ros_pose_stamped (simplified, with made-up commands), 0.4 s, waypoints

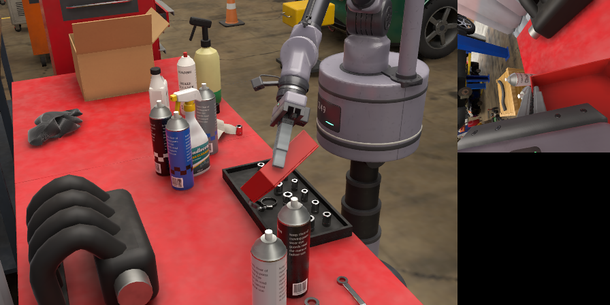R 559 487 263, 47 57 -68, -5 -75 -66, 4. Camera 983 1404 828, -29 -83 -47, -94 34 -4
pose: {position: {x: 0.5591, y: 0.4874, z: 0.2627}, orientation: {x: -0.910, y: 0.107, z: -0.217, w: 0.338}}
gripper: {position: 0.0038}

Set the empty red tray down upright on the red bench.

pose: {position: {x: 0.5725, y: 0.4952, z: 0.2029}, orientation: {x: -0.915, y: -0.052, z: -0.321, w: 0.237}}
gripper: {position: 0.0002}
